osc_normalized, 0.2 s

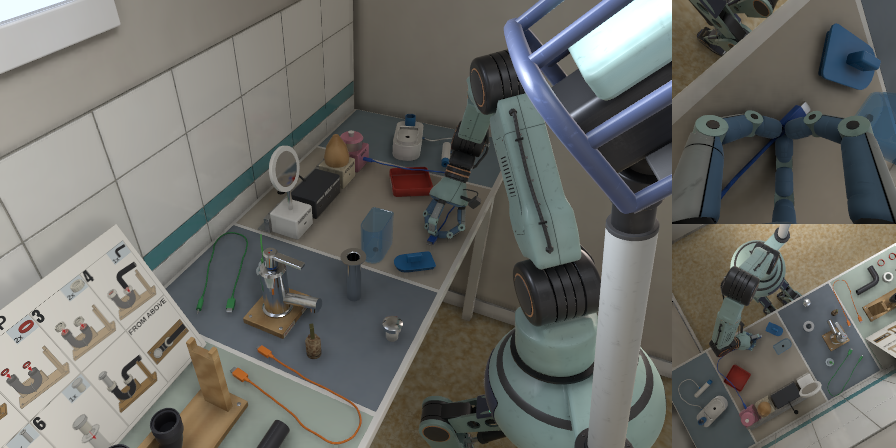R 175 -315 6, 24 49 -84, 96 2 28, 6, tips 0 -11 132, 9 5 132, -10 6 133. Base. Camera 198 724 855, 17 -77 -62, -98 -19 -3

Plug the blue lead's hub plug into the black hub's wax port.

[0.000, 0.000, 0.000, 0.000, 0.000, 0.000, 1.00, 0.000, 0.000, 0.000, 0.000, 0.000, 0.000, 0.000, 0.000, 0.000, 0.000, 0.000, 0.000]
